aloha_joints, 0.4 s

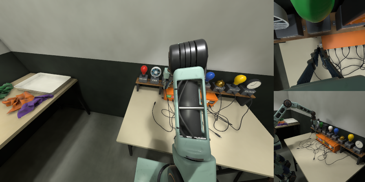R joints -17 41 -24 80 21 54 -19, 650 17 991, 16 2 -99, 11 -99 0, 10. Torso joints 371. Base. Camera 1 151 1513, 72 14 -68, 19 -98 0
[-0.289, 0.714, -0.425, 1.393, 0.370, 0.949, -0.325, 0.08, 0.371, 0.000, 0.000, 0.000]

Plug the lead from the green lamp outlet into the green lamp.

[-0.273, 0.813, -0.441, 1.257, 0.393, 0.982, -0.205, 0.00, 0.371, 0.000, 0.000, 0.000]
